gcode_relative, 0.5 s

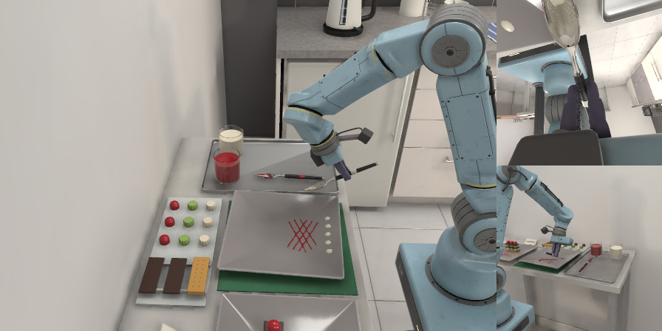R 335 -135 100, -54 3 -84, -4 -100 -1, 9. Camera 507 718 728, 6 -81 -58, -100 -6 -2

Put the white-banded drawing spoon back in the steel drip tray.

G91 G1 X48.1 Y-96.2 Z-22.5 A-0.7 B-14.5 C0.8 S0.4
